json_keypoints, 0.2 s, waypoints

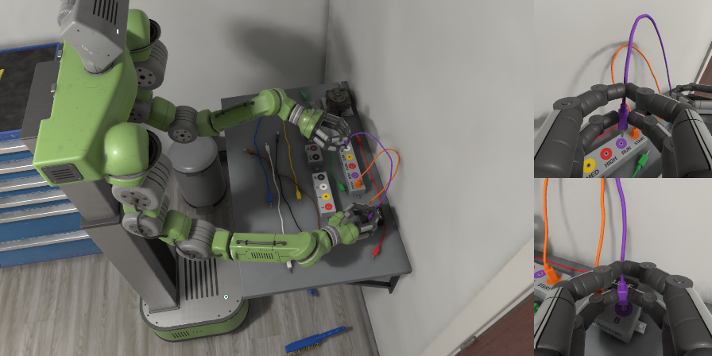R 661 -198 79, 87 43 -24, 44 -90 0, 0, tips 18 -5 144, 18 5 144, -18 11 145, -18 -11 146. L 623 4 192, 79 -58 -21, -59 -81 0, 0, tips 18 7 144, 18 -4 142, -18 -10 145, -18 12 145. Base. Camera 330 -813 1246, 3 56 -82, 99 -14 -6
{"right": {"points": [556.3, -248.8, 108.2, 656.6, -188.8, 79.3, 665.3, -206.7, 79.3], "thumb": [18.2, -5.2, 143.7], "index": [18.4, 5.3, 143.9], "middle": [-18.4, 10.5, 145.4], "ring": [-18.4, -11.4, 145.5]}, "left": {"points": [528.5, 73.8, 216.5, 617.3, -3.6, 191.6, 629.1, 12.5, 191.6], "thumb": [18.4, 6.7, 143.5], "index": [18.4, -3.7, 142.5], "middle": [-18.4, -10.4, 145.0], "ring": [-18.4, 11.6, 145.1]}, "base": [0.0, 0.0, 0.000]}

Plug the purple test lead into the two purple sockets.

{"right": {"points": [554.1, -250.1, 106.7, 654.2, -189.9, 77.5, 663.0, -207.9, 77.4], "thumb": [18.3, 9.9, 135.2], "index": [18.4, -20.5, 127.8], "middle": [-18.4, -20.0, 127.7], "ring": [-18.4, 20.6, 127.1]}, "left": {"points": [528.3, 73.4, 216.8, 617.1, -4.0, 191.8, 628.9, 12.2, 191.9], "thumb": [18.4, -9.3, 134.5], "index": [18.4, 18.3, 129.1], "middle": [-18.4, 19.5, 128.3], "ring": [-18.4, -18.5, 127.6]}, "base": [-0.2, -0.1, 0.000]}
